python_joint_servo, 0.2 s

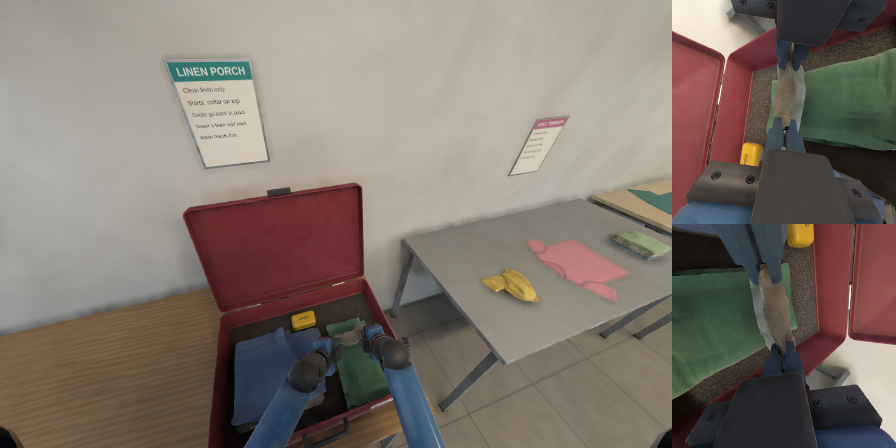R joints -13 -10 110 4 -60 -95, 500 -104 125, 61 20 -77, 73 23 64, 8. L joints -29 -12 107 1 -45 -61, 471 -5 123, 65 -38 -65, -74 -16 -65, 8. Torso joints 736. Base. Head 0 38. Camera 116 0 916, 79 0 -61, 0 -100 0
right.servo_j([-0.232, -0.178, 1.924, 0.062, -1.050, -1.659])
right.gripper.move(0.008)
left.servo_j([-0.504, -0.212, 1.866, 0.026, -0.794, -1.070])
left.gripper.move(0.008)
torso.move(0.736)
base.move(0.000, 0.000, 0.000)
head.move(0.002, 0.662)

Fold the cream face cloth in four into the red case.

right.servo_j([-0.229, -0.204, 1.922, 0.061, -1.063, -1.662])
right.gripper.move(0.005)
left.servo_j([-0.533, -0.231, 1.856, 0.022, -0.794, -1.027])
left.gripper.move(0.004)
head.move(-0.001, 0.662)
